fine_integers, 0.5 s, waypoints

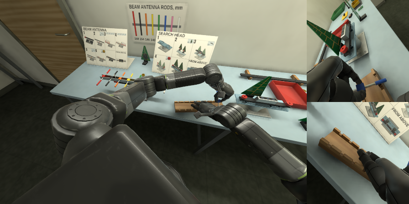R 448 79 18, -1 -2 -100, 72 70 -2, 23, tips 56 104 75, 27 143 97, 5 140 114, -18 144 97, -40 123 85. L 593 54 65, 10 -3 -99, -69 72 -9, 4, tips 15 -32 124, 16 -58 125, 7 -45 63, -10 -43 56, -22 -42 51. Base. Head 45 50. Camera 66 56 541, 42 45 -79, 70 -71 -3
44760,7929,1787,-12241,-28880,312,2285,5567,10385,7456,2659,14348,9718,507,13990,11415,-1766,14442,9729,-3971,12305,8504,59316,5385,6546,-11425,28322,-958,428,1510,-3225,12374,1607,-5829,12522,696,-4478,6274,-1046,-4327,5570,-2202,-4187,5077,0,0,0,7800,8802

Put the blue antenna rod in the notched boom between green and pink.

40281,-1072,5027,-14459,-27467,1406,2035,5599,10364,7447,2662,14344,9724,474,13557,11789,-1760,14437,9735,-3985,12332,8472,59943,5082,6507,-11514,28506,-1033,0,2221,-7112,10365,2371,-2197,10328,692,-4484,6272,-1068,-4360,5548,-2147,-4140,5106,-23,-13,-4,7799,8801
